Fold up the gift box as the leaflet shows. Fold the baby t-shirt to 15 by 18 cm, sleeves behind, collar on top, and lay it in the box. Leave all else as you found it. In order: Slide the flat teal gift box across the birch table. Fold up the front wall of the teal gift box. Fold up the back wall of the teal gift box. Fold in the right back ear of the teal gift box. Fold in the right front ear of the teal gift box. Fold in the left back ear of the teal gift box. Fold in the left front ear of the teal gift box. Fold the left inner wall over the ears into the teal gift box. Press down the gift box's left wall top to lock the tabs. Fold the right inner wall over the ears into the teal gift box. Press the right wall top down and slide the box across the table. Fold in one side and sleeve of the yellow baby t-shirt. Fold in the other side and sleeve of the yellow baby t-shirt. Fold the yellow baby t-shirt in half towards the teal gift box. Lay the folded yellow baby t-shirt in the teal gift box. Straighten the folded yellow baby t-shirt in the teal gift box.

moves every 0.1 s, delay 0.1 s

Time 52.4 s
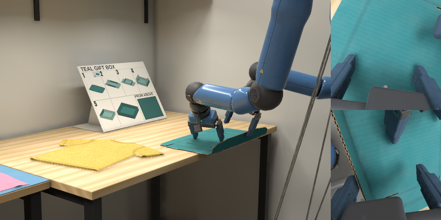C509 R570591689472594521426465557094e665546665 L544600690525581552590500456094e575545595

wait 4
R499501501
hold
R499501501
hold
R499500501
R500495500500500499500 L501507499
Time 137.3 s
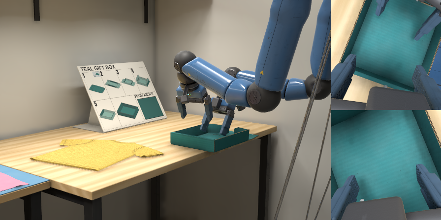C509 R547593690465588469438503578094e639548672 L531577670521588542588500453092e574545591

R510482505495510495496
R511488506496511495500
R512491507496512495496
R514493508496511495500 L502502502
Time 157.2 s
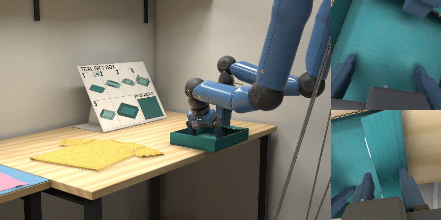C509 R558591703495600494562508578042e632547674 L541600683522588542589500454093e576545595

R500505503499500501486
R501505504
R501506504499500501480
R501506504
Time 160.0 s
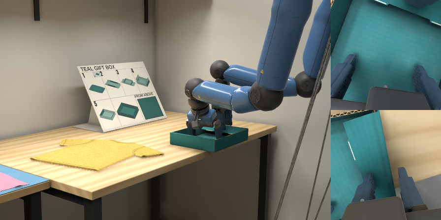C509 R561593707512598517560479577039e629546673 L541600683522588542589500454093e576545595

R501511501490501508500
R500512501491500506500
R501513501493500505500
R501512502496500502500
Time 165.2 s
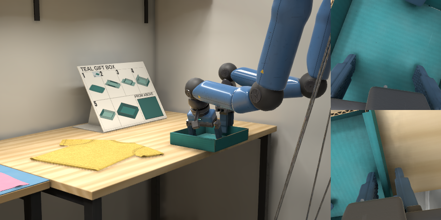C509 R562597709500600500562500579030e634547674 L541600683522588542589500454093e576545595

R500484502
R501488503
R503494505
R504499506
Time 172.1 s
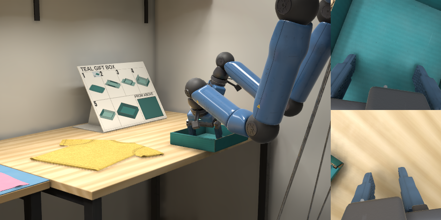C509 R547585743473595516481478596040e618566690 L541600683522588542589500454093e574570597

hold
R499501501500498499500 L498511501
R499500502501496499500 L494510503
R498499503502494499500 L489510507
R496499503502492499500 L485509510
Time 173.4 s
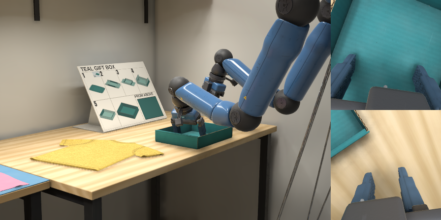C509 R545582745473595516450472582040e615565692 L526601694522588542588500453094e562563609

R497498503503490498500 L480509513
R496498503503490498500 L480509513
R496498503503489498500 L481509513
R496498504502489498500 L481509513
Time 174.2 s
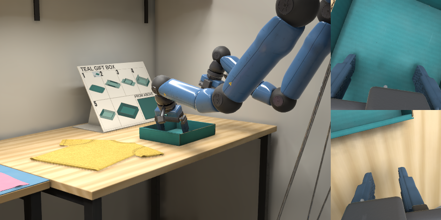C509 R543580747473595516425469559040e613563694 L511600706522588542588500453094e550551622

R496498504503490498500 L481509513
R496498504503490498500 L481509513
R497499503502491498500 L482509511
R497499502502492498500 L485509509
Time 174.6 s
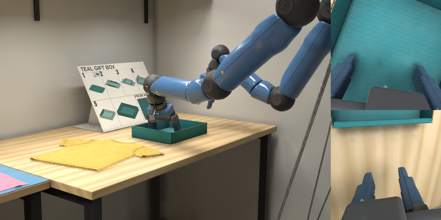C509 R542578748473595516416469544040e612562695 L503600712522588542588500453094e542540629

R497500502501494499500 L488509507
R498500502501496499500 L491508505
hold
R498501501
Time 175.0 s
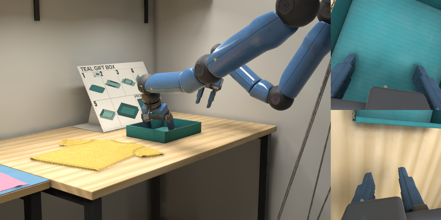C509 R542577748474595516411470535040e611562696 L498600715522588541588500453094e537529634

hold
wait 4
R498502501
hold
hold
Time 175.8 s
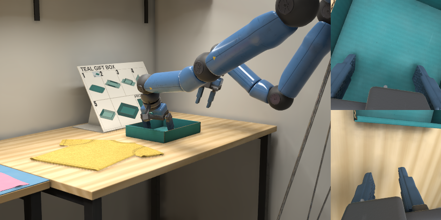C509 R542578748474595516411470534040e611562696 L498600715522588542588500453094e536528634

hold
L499504500
L499498500
L500489499
L500480499
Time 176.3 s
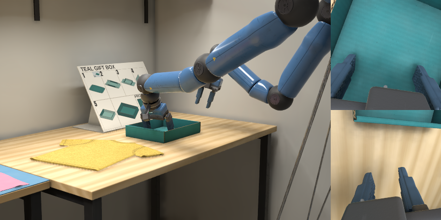C509 R541578749474595516411470534040e611562696 L497600715522589541589500454094e537530634

L501473497
L501469496500500500495
L501472493
L500476492500500500490
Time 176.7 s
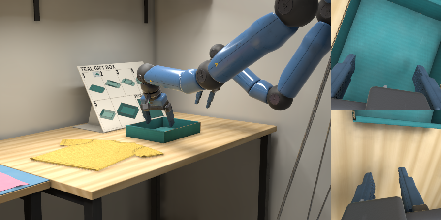C509 R541578749474595516411470534040e611562696 L497589714521589541589500454094e539535631

R497501496500499500500 L499484488498499502500
R493501491500498499500 L496490484496498504492
R489501485500496498500 L494494478496498504500
R485501481500495498500 L492495474496498504494
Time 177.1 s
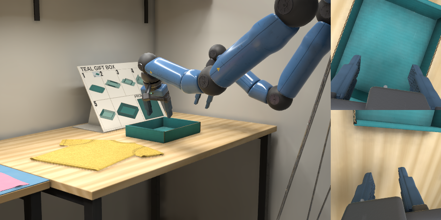C509 R540578747474595516410470533040e610562695 L497581709517590539589502455078e541539628

R482501478500495498500 L490496470495498504500
R480501476499495498500 L489496468495498505495
R480502476499495498500 L489497467495497505500
R480502475500495497500 L489498466495497504494
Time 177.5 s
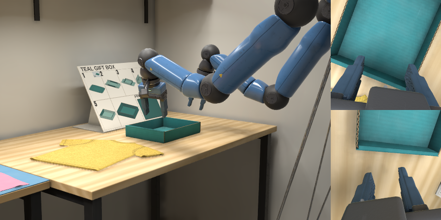C509 R532579738476596513407474526040e606560693 L492579696510594533591506458067e542545623

R480502475500494497500 L489499467495498504500
R479502475500494498500 L489500468495498505497
R479502476500495498500 L491500470495499504500
R480501476499495498500 L492500471496501503497
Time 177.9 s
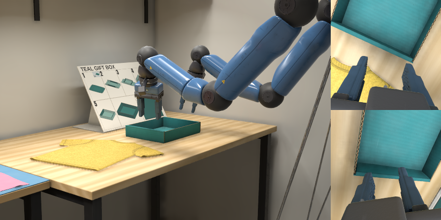C509 R523580726479597512404478518040e600558689 L488579681502596527592509461058e543550616

R480502475499494498500 L493501471496501503500
R480502475500494498500 L493501471496501504497
R480502475500494497500 L492501471497501504500
R479501475499494498500 L492501471497501503497
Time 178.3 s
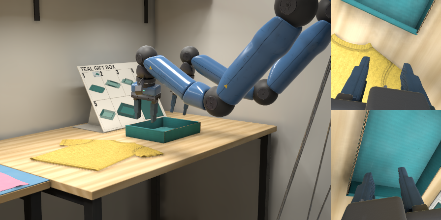C509 R514581716482598509402481510040e594555686 L484579668497598521591512460052e544553611

R479501475499494498500 L493502471496501503500
R480502476500495498500 L493502471496501503497
R480502476500495498500 L493502471496501503500
R480502475500494498500 L493502471496501504500
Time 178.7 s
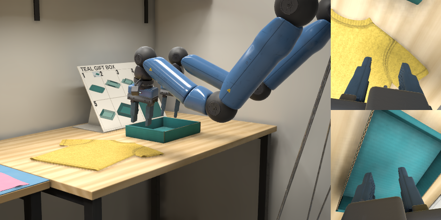C509 R504582705485599507401485501040e586550682 L481580655492598516589514457046e545556606

R480501475499494497500 L493503471497501504500
R480501476499495497500 L494504472497501503495
R482501479500495498500 L494504475497501503500
R485501482500496499500 L495504479497501502500
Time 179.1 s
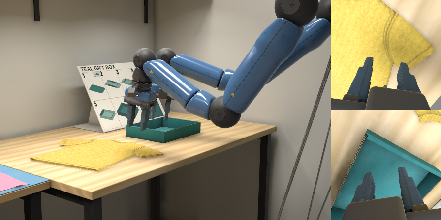C509 R495583694490599506401490493040e578542678 L478581643487598512588517455041e547559600

R489500485500497499500 L497502484498501502500
R493500490500497499500 L498502488498500502500
R496500495
L500500499
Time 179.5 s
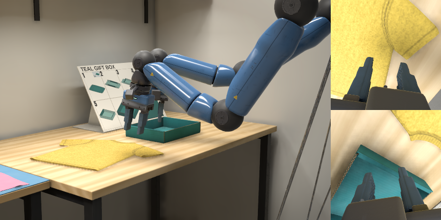C509 R490583687492599505401492487040e574537676 L476582635484598509587518454041e548561597

hold
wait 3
R500499499 L501499500
R501498499 L502498500
hold
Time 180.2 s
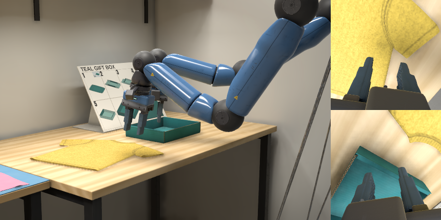C509 R490583687491599505401492487040e573537675 L476582634484598508587518454041e549561597

hold
hold
hold
B503502500
B507506500
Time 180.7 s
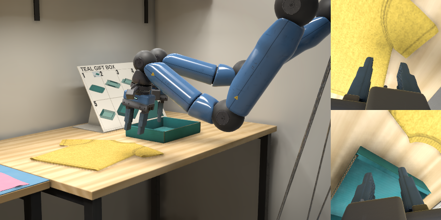C509 R490583686491599505401492487040e573537675 L476582635484598508587518454041e549561597

B512509500
B515512500
B518514500
B521516499
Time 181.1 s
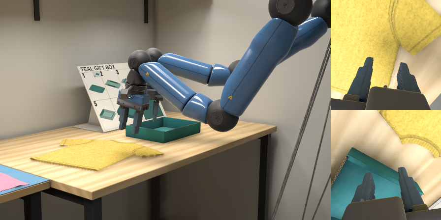C509 R484583686491599505401492487040e568537675 L471582634484598508587518454041e543561597

B524518499
B527521500
B529523500
B531524500
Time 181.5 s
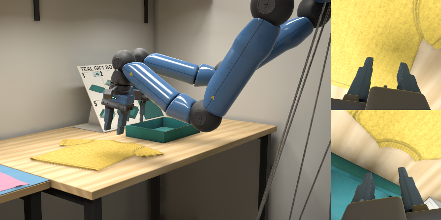C509 R471583685491599505401492487040e554537673 L458582633484598508587518454041e530561595

B532525499
B533526499
B533526500
B533525500
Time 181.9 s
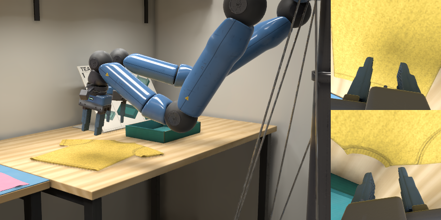C509 R453583683491599505401492487040e537537671 L439582631484598508587518453041e512561593

B533525499
B532525499
B531524500
B529522500
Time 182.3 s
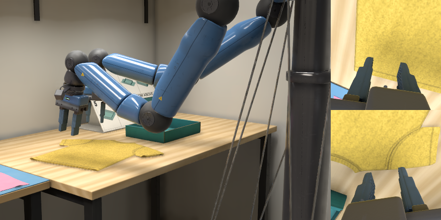C509 R435583681491599505401492488040e518537670 L421582629484598508587518453041e493561592

B527521500
B524519499
B521516499
B518514500
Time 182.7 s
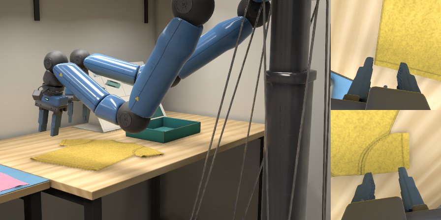C509 R419583680492600505401492488040e503537668 L406582628484598508587518453041e478561590

B514511500
B511508500
B507505500
hold
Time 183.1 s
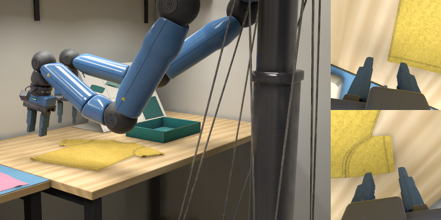C509 R411583679492600505401492488040e495537667 L397582627484598508587518453041e470561589

hold
hold
hold
hold
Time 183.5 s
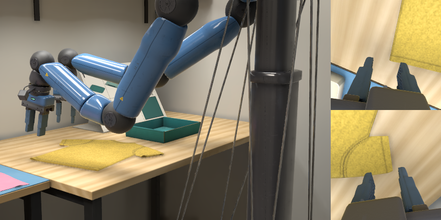C509 R411583679491599505401492488040e494537667 L397582627484598508586518453041e469561589

hold
R498505500500500499500 L500505499499500498500
R498510499499501498497 L500511498498500496497
R496515499498502496500 L500517497497500494500
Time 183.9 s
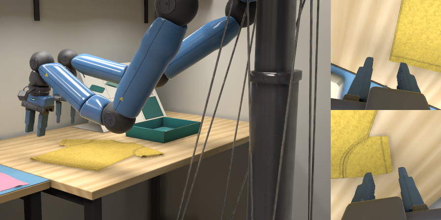C509 R410584679492600505401493488040e494536667 L397583627485599508587517453041e469561589

R494520499498502495500 L499521497496500493500
R493520499498502496500 L499521497496499493497
R494518499498501496500 L499519497497499493500
R496513500498501497500 L500516497497500494500
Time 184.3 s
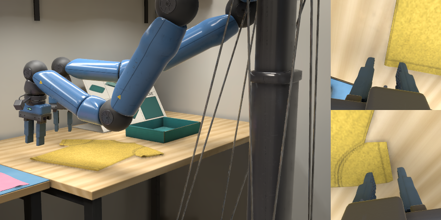C509 R408592679499600502400499491037e488527668 L396592626495600502588505453037e466560590

R499508499 L501513497497500495500
R501504499e490476501 L501509498
Re493482500
R500499500500500500500 L500500500500500500500
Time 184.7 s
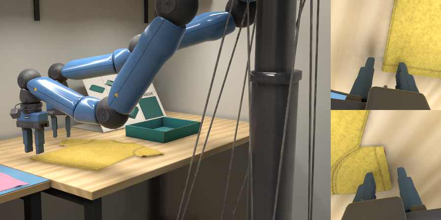C509 R407597678502600500400502492037e481513669 L396598625503600498588497453037e464558591

R501500500
hold
R501501501500500500493e504514500 L501500500500500500493
R504504501e516537499 L503501499501500501500
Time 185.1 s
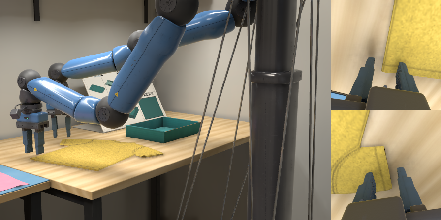C509 R407596678502600500400502492037e481511669 L396598625503600498588497453037e464558591

R509506500500501501500e520547499 L504502498501500502500
R510506500 L505502498501500502500
R507506501500500501500 L504504499
R504508500 L502506499
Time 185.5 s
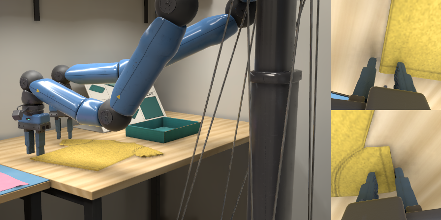C509 R410598679501600500400501493030e488527669 L398599624501600500588499453030e467560590

R501507500 L500507500
R500506500 L500506500
R500504500 L500504500
R500503500 L501503500
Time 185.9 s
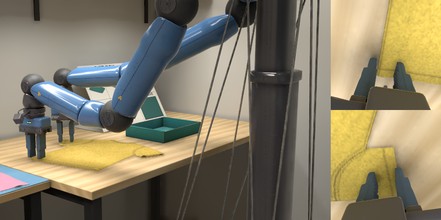C509 R411602679501600500400501492030e488528669 L398602624501600500588499453030e467560589

hold
hold
hold
R501502500500500500493 L501501499500500500496
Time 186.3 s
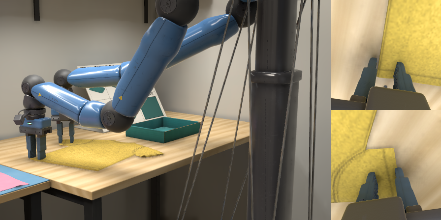C509 R411602679500600501400500492030e488528669 L398602624501600500588499453030e468560589

R503502500500500500490 L502502499500500501491
R504502500 L502502498
R503502500500500500490 L502502498500500500487
R503502500500500500490 L502502499
